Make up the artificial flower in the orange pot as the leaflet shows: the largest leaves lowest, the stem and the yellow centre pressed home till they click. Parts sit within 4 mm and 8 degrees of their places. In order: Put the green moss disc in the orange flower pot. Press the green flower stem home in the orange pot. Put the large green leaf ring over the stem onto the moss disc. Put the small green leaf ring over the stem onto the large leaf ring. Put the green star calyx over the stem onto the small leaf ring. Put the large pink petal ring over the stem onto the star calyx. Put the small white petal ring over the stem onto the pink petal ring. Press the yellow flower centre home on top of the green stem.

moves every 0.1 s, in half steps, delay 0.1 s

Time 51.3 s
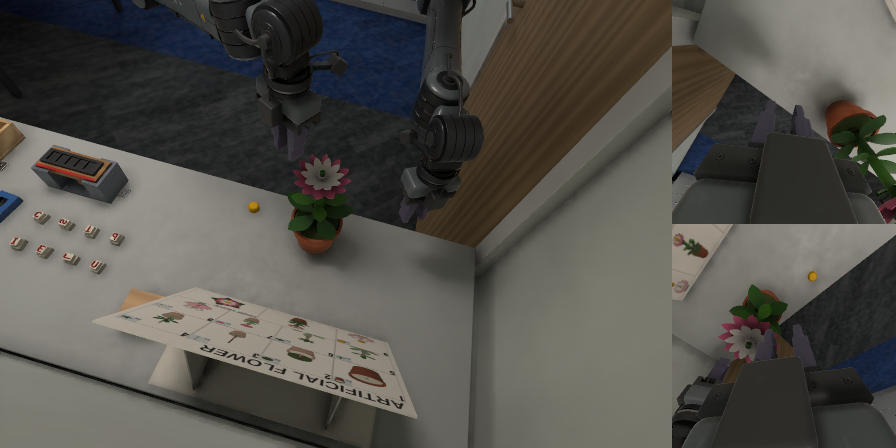C558 R490617360500600500428500570026e426577422 L555644347500600500404500473026e562576436

R452594523
R461596519
R463598519
R466600516
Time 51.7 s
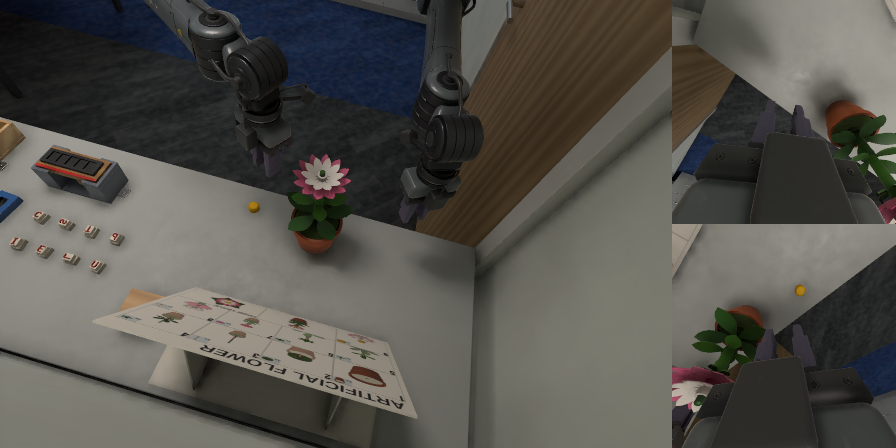C558 R479638366500600500428500570026e414573427 L555644347500600500404500473026e562576436

R467600517
R470598514e480498481
R471596513
R480580509
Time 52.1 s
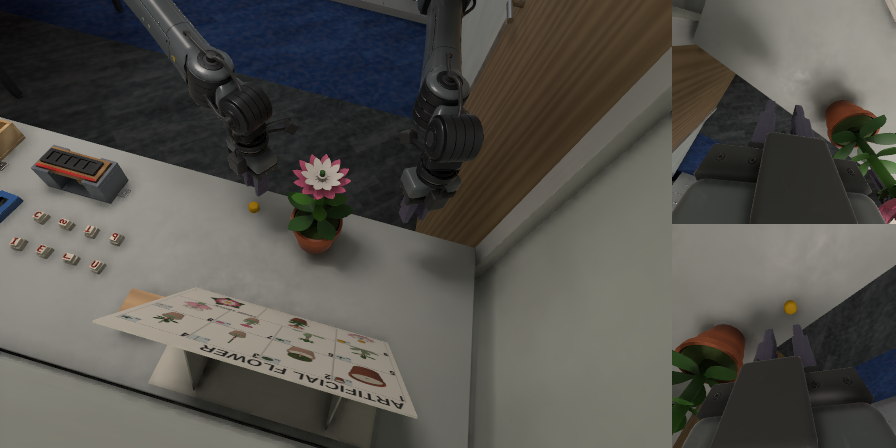C558 R472660369500600500428500570026e409572425 L555644347500600500404500473026e562576436

R489558507
R497530503
hold
hold
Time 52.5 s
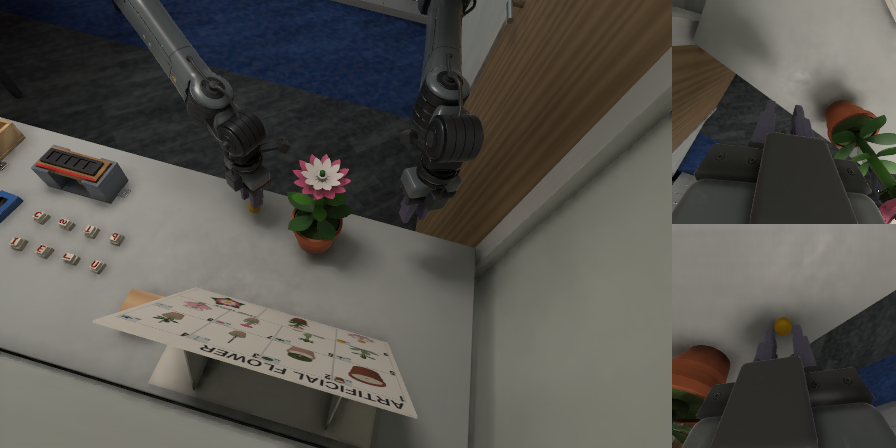C558 R469674371500600500428500570026e410573422 L555644347500600500404500473026e562576436

hold
R499506502500500500512
R500512500
R501516498
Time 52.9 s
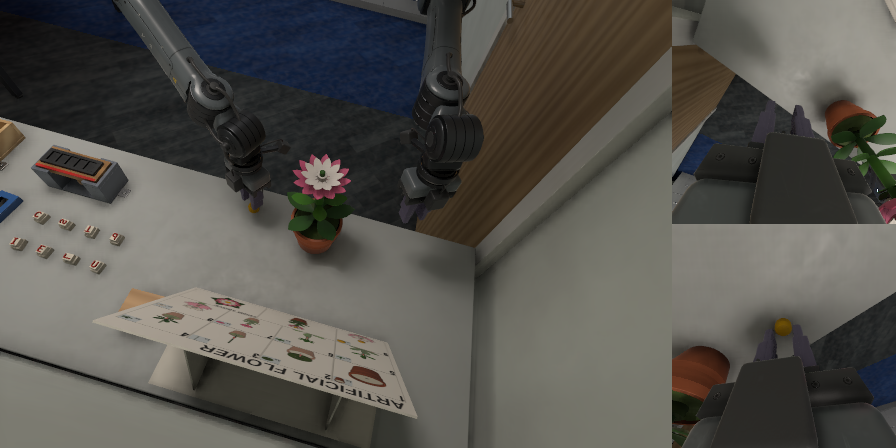C558 R469675371500600500428500570026e410573422 L555644347500600500404500473026e562576436

R500516500
R499516502
R500516500
R500516500
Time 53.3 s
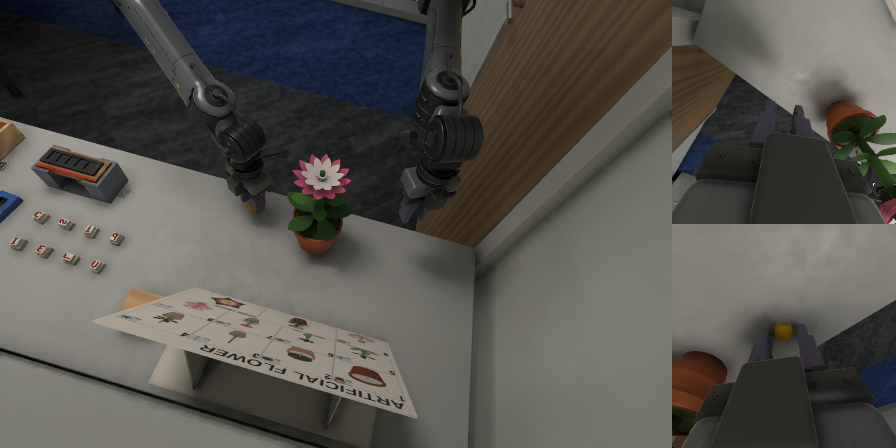C558 R469678371500600500428500570038e411574421 L555644347500600500404500473026e562576436

R501514498
R500508500
hold
hold
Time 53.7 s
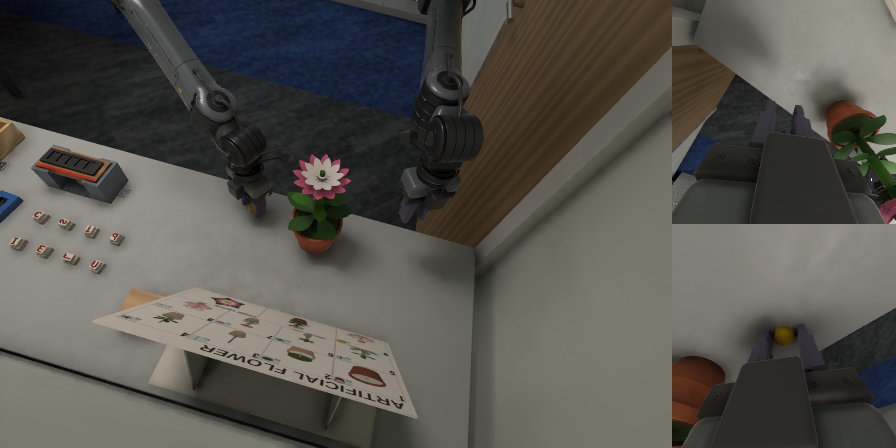C558 R469681371500600500428500570038e412574420 L555644347500600500404500473026e562576436

R500500500500500500462
hold
hold
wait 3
R500496500
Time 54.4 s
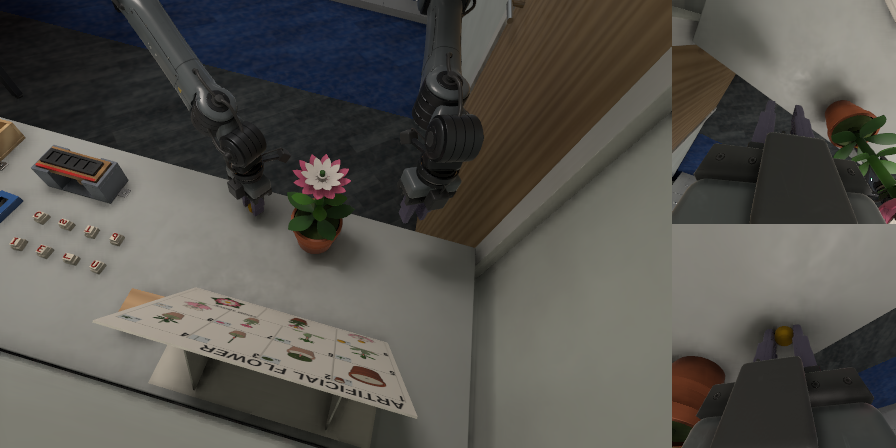C558 R469681371500600500428500570026e412574420 L555644347500600500404500473026e562576436

R500476500
R500452500
R500424500e474486522
R500404500e474484528
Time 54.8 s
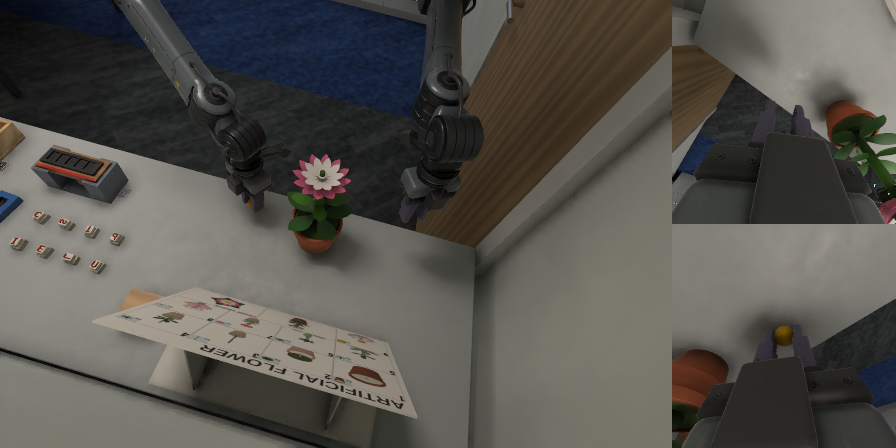C558 R469675371500600500428500570026e410573422 L555644347500600500404500473026e562576436

R503396497
R505396497
R509396495
R512394495
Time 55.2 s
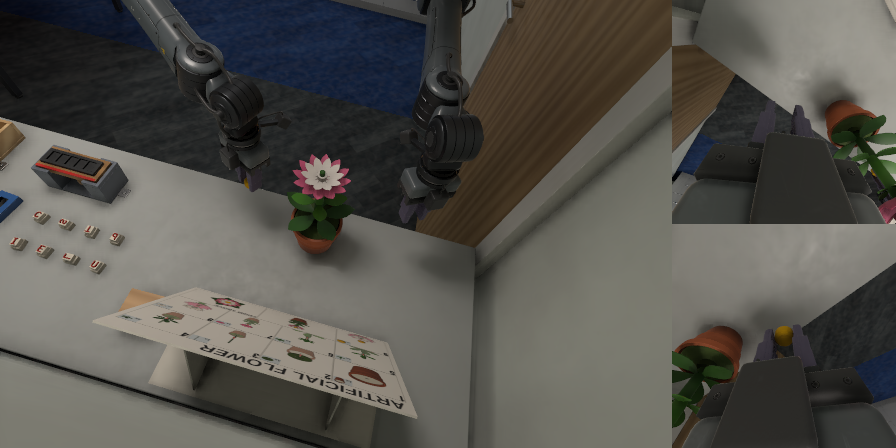C558 R469653370500600500428500570026e407570430 L555644347500600500404500473026e562576436

R519396490
R527400486
R544414479
R559430473e558528465
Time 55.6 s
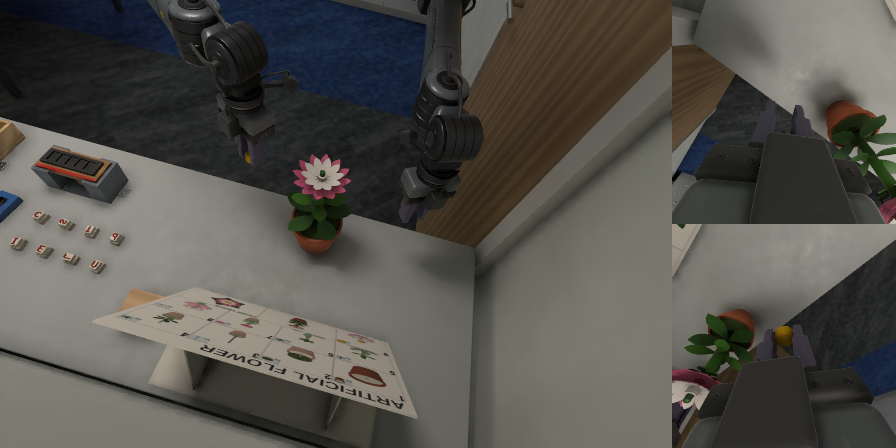C558 R473630368500600500428500570026e413570435 L555644347500600500404500473026e562576436

R575448463e569532448
R588464457e576532433
R595476454e577526426
R593486458e575518429
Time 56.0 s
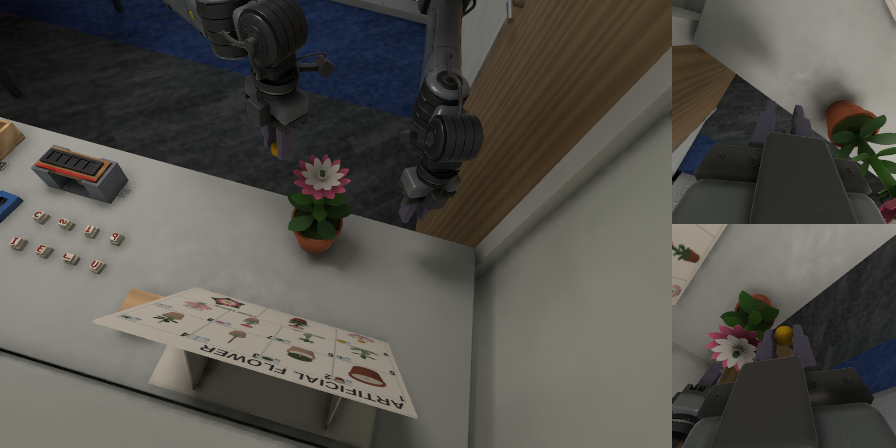C558 R489618361500600500428500570026e427577424 L555644347500600500404500473026e562576436

R575494466
R555496475
R527498486
hold
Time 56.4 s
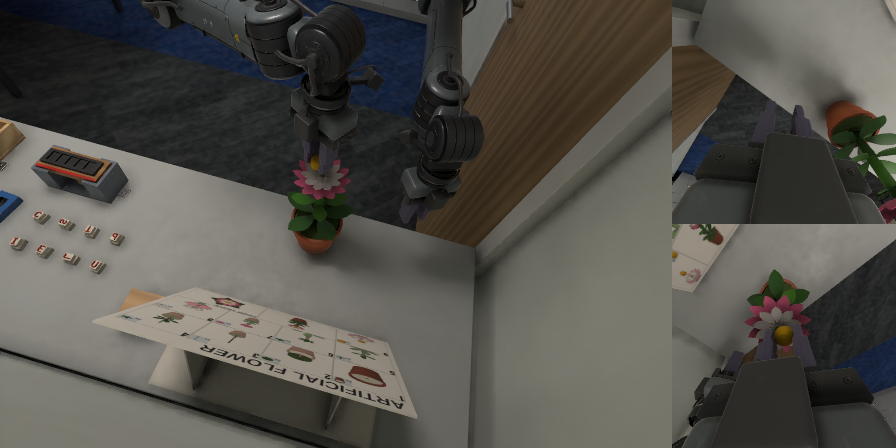C558 R506615353500600500428500570026e440579410 L555644347500600500404500473026e562576436

hold
hold
R500506500
R501512498
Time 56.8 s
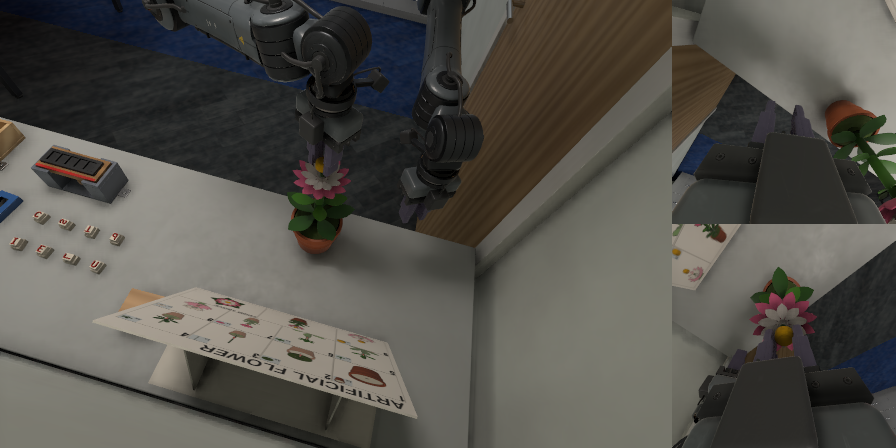C558 R507615352500600500428500570026e441579410 L555644347500600500404500473026e562576436

R501514498
R500514500
R500514500
R500514500
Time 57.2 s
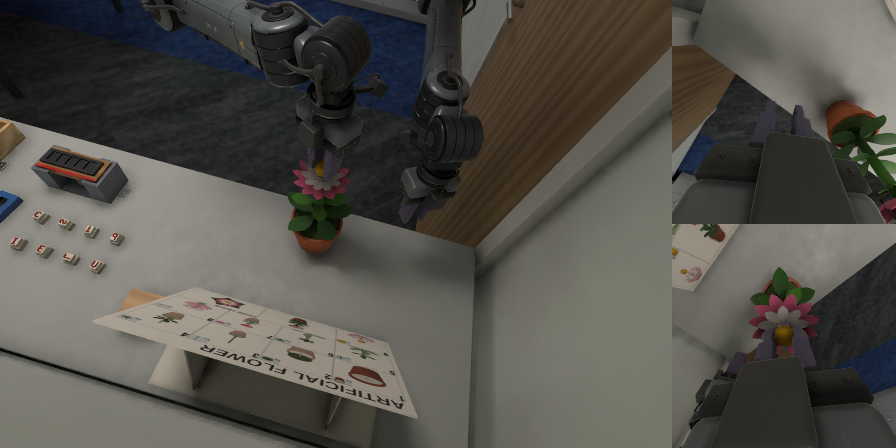C558 R507618352500600500428500570026e440579410 L555644347500600500404500473026e562576436

R500514500
R500512500
R499512502
hold
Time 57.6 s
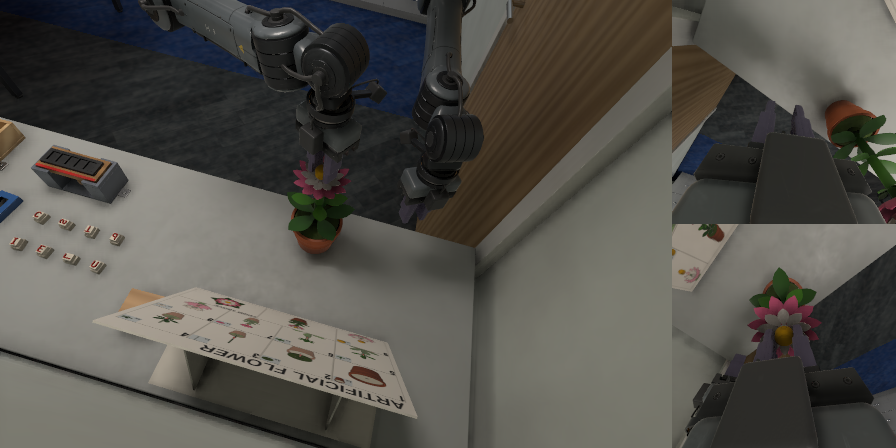C558 R507620352500600500428500570026e439579409 L555644347500600500404500473026e562576436

hold
R500504503
R499498502
R499498502
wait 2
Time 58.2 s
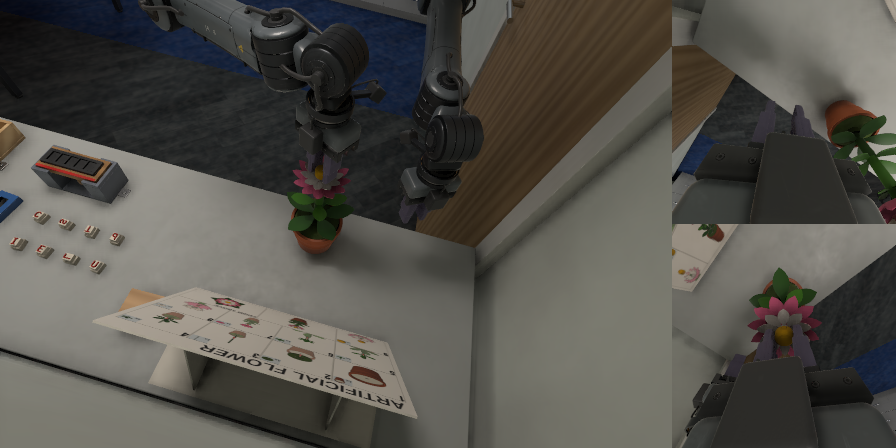C558 R507620352500600500428500570026e439579409 L555644347500600500404500473026e562576436

hold
R500498500500500500514
R500498500500500500512
hold
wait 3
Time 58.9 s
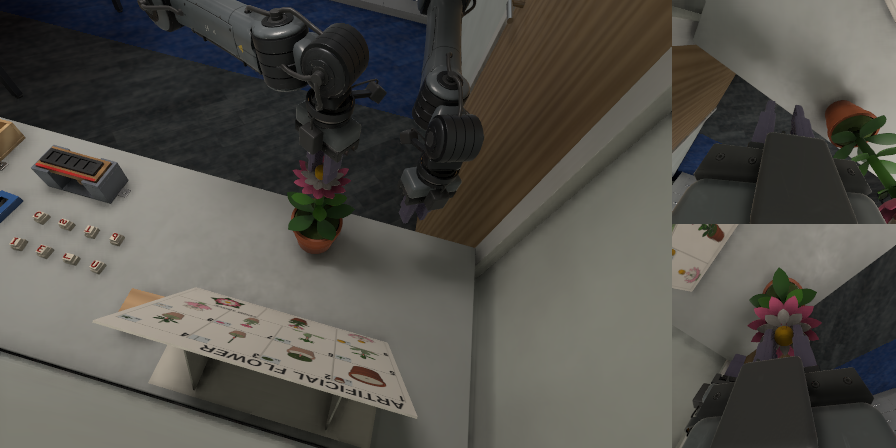C558 R507620352500600500428500570033e439579409 L555644347500600500404500473026e562576436

R499490502
R497474503
R485468508
R463470516
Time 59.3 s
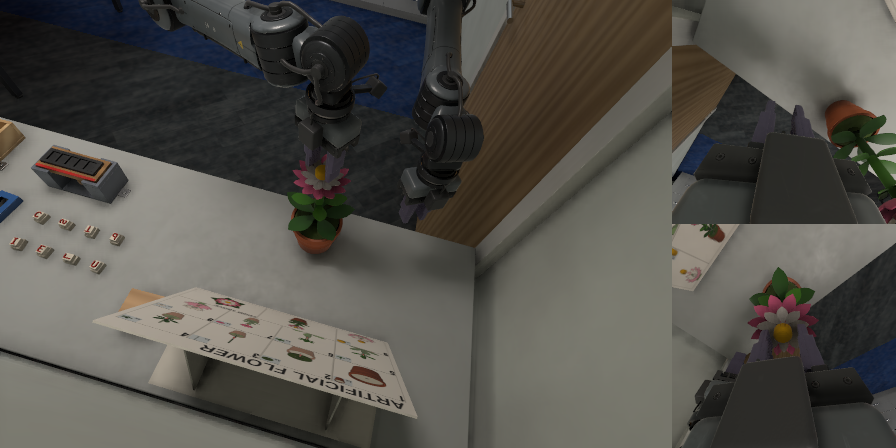C558 R507617352500600500428500570038e439579410 L555644347500600500404500473026e562576436

R439480530
R420492540e446488564
R410500542e440482575
R409500544
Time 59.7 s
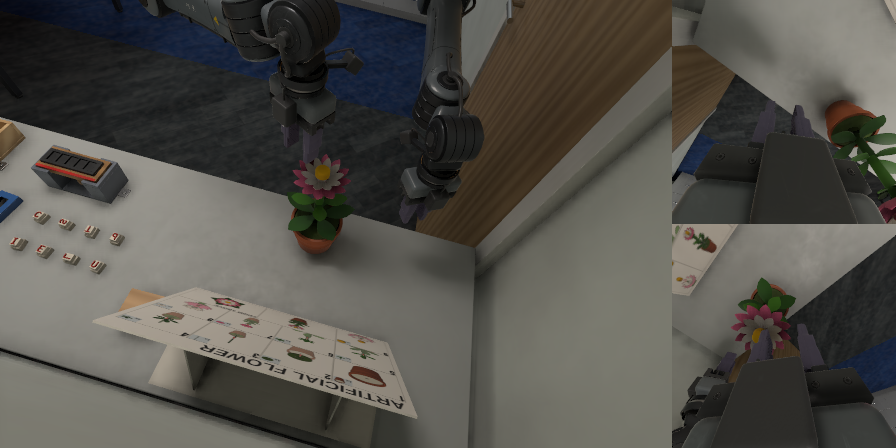C558 R494612358500600500428500570038e432578420 L555644347500600500404500473026e562576436

R420500540
R439500530
R462500518
R484500507
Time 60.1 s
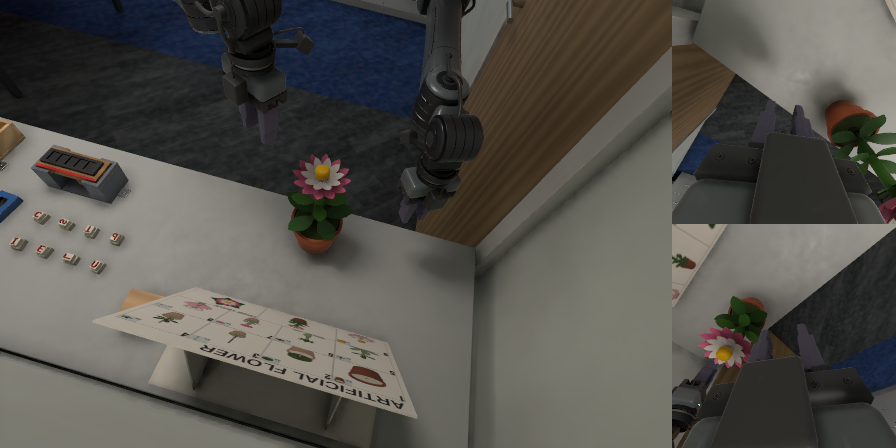C558 R477612367500600500428500570038e419572435 L555644347500600500404500473026e562576436

hold
hold
hold
hold
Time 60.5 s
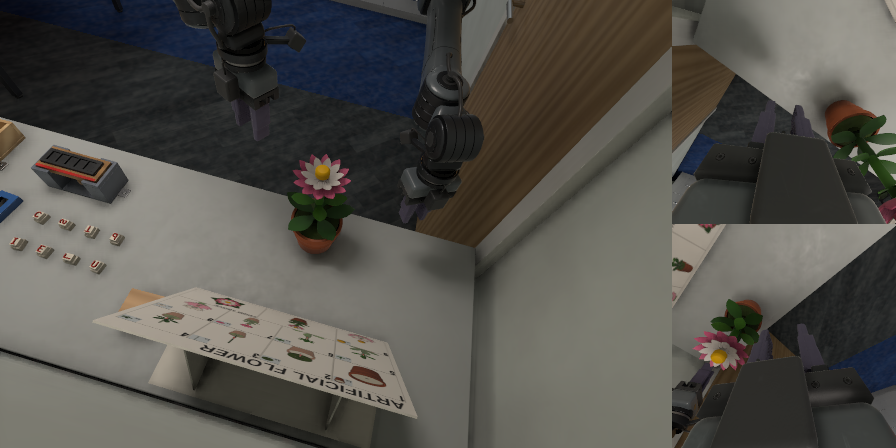C558 R475612368500600500428500570038e418571437 L555644347500600500404500473026e562576436

hold
hold
hold
hold
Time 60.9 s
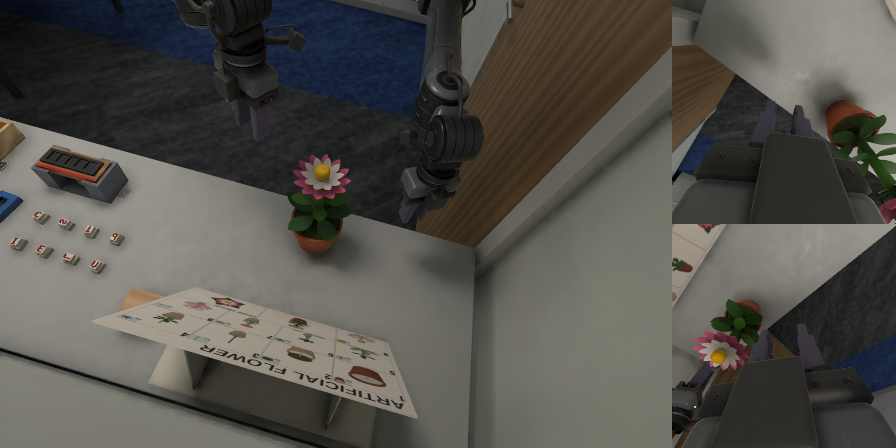C558 R475612368500600500428500570038e418571436 L555644347500600500404500473026e562576436

hold
hold
hold
hold
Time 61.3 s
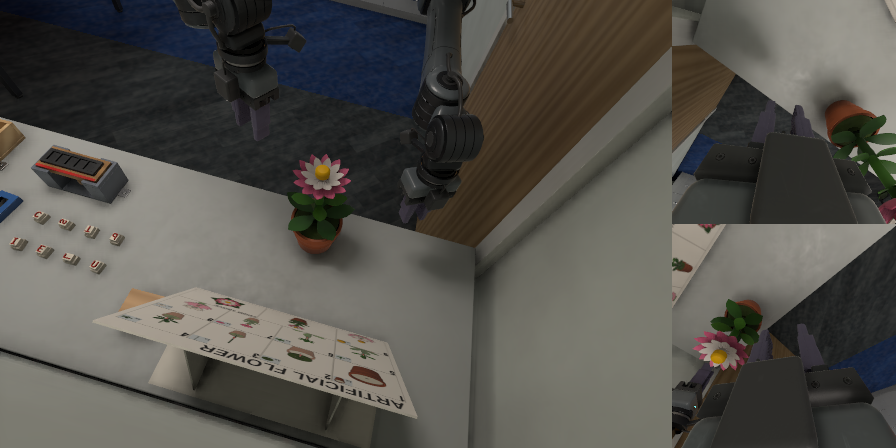C558 R475612368500600500428500570038e418571436 L555644347500600500404500473026e562576436

done
